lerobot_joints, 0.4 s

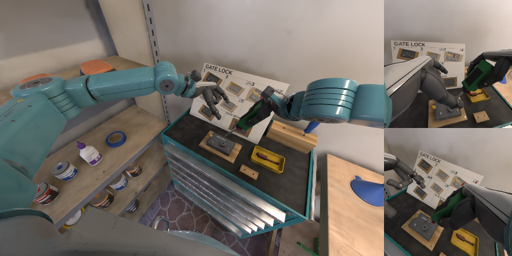R joints 109 42 -107 120 55 -59 113, 489 -88 233, 10 44 -89, 98 -21 0, 36, tips 15 20 124, 23 72 125, 6 71 125. L joints 85 41 -83 105 75 -37 72, 501 12 250, -15 -72 -68, -98 21 0, 57, tips 15 3 125, 15 -96 125, 6 -43 74. Torso joints 446. Base. Camera 107 21 543, 66 18 -73, 26 -97 0
{"right_j1.pos": 109.2, "right_j2.pos": 42.4, "right_j3.pos": -106.9, "right_j4.pos": 120.3, "right_j5.pos": 55.0, "right_j6.pos": -59.1, "right_j7.pos": 113.2, "right_grip.pos": 37, "right_thumb_x.pos": 14.9, "right_thumb_y.pos": 20.4, "right_thumb_z.pos": 124.2, "right_index_x.pos": 23.3, "right_index_y.pos": 71.5, "right_index_z.pos": 125.4, "right_middle_x.pos": 6.4, "right_middle_y.pos": 71.2, "right_middle_z.pos": 125.3, "left_j1.pos": 84.9, "left_j2.pos": 41.4, "left_j3.pos": -83.0, "left_j4.pos": 105.0, "left_j5.pos": 75.4, "left_j6.pos": -36.6, "left_j7.pos": 72.0, "left_grip.pos": 60, "left_thumb_x.pos": 15.1, "left_thumb_y.pos": 2.7, "left_thumb_z.pos": 124.5, "left_index_x.pos": 15.2, "left_index_y.pos": -96.2, "left_index_z.pos": 125.2, "left_middle_x.pos": 5.9, "left_middle_y.pos": -43.2, "left_middle_z.pos": 74.2, "t1.pos": 446.0, "forward.pos": 0.0, "left.pos": 0.0, "turn_left.pos": 0.0}

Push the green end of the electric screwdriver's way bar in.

{"right_j1.pos": 108.5, "right_j2.pos": 41.3, "right_j3.pos": -106.4, "right_j4.pos": 121.4, "right_j5.pos": 53.4, "right_j6.pos": -59.7, "right_j7.pos": 116.0, "right_grip.pos": 22, "right_thumb_x.pos": 18.0, "right_thumb_y.pos": 49.4, "right_thumb_z.pos": 115.1, "right_index_x.pos": 21.6, "right_index_y.pos": 55.6, "right_index_z.pos": 121.4, "right_middle_x.pos": 5.8, "right_middle_y.pos": 55.2, "right_middle_z.pos": 119.4, "left_j1.pos": 84.9, "left_j2.pos": 41.4, "left_j3.pos": -82.9, "left_j4.pos": 105.0, "left_j5.pos": 75.4, "left_j6.pos": -36.6, "left_j7.pos": 72.1, "left_grip.pos": 60, "left_thumb_x.pos": 15.2, "left_thumb_y.pos": 3.1, "left_thumb_z.pos": 123.9, "left_index_x.pos": 15.2, "left_index_y.pos": -96.4, "left_index_z.pos": 125.2, "left_middle_x.pos": 6.7, "left_middle_y.pos": -43.2, "left_middle_z.pos": 74.0, "t1.pos": 446.0, "forward.pos": -0.2, "left.pos": 0.0, "turn_left.pos": 0.0}
